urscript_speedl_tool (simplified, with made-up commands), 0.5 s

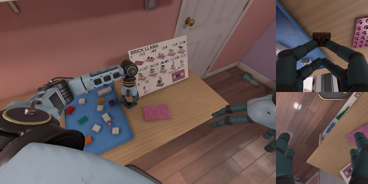R 287 323 118, 0 100 0, -88 0 48, 112, tips 19 -66 131, 19 66 131, -19 66 131, -19 -66 131. L -49 569 352, -3 95 -32, 99 0 -10, 13, tips 18 14 131, 19 -15 131, -19 -5 128, -19 5 127. Base. Camera 643, 0 79 62, 100 0 0

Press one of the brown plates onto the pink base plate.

right: speedl(in_tool([0.000, -0.002, 0.000, 0.00, 0.00, 0.00]), a=5)
right: rq_move(0)
right: set_thumb([0.000, 0.000, 0.000])
right: set_index([0.000, 0.000, 0.000])
right: set_middle([0.000, 0.000, 0.000])
right: set_ring([0.000, 0.000, 0.000])
left: speedl(in_tool([-0.011, 0.222, 0.032, -0.10, -0.03, -0.30]), a=5)
left: rq_move(255)
left: set_thumb([0.000, -0.006, -0.006])
left: set_index([0.000, 0.008, -0.012])
left: set_middle([0.000, 0.008, -0.010])
left: set_ring([0.000, -0.008, -0.010])
set_base([0.000, 0.000, 0.000])
